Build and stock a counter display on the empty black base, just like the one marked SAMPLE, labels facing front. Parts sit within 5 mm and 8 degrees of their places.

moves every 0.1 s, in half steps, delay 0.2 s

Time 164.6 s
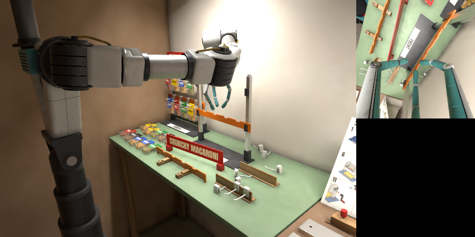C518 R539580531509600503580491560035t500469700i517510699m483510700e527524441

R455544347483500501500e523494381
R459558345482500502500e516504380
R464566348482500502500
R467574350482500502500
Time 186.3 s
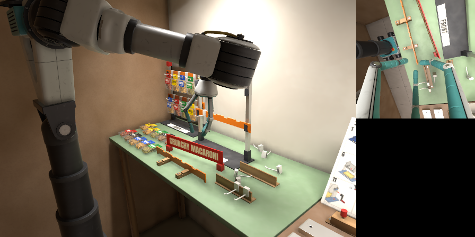C518 R516590484485599502598515487034t500469700i517510699m483510700e528515394

B537463500
B541460499
B540461499
B536466500
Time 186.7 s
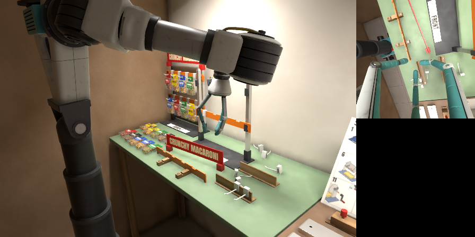C518 R532590483485599502598515487034t500469700i517510699m483510700e544515392

B529473500
B519483500
hold
hold
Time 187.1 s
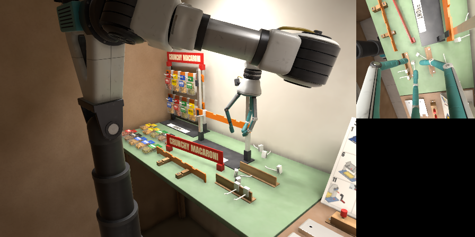C518 R555591479484599502598516487034t500469700i517510699m483510700e565515390

hold
hold
hold
hold
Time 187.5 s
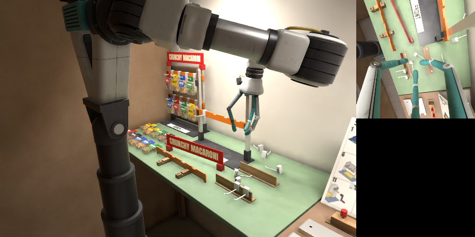C518 R555590481485599502598515487034t500469700i517510699m483510700e568515392

hold
hold
R497498500
hold
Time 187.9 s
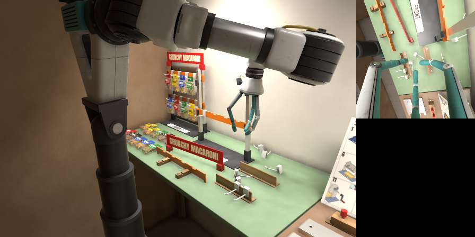C518 R556590480485599502598515487034t500469700i517510699m483510700e568515390

hold
hold
hold
R497502500
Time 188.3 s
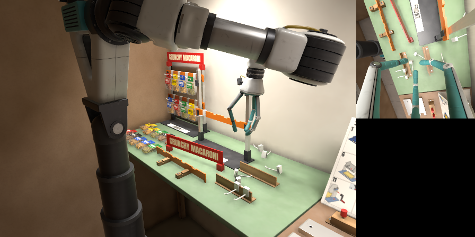C518 R557590480485599502598516487034t500469700i517510699m483510700e568515390

R494518500
R493542499
R492572500
R492594500
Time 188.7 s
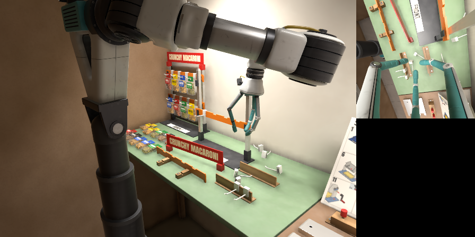C518 R556591480485599502598515487034t500469700i517510699m483510700e568515390

R492612500
R492620500
R489614501
R489598501
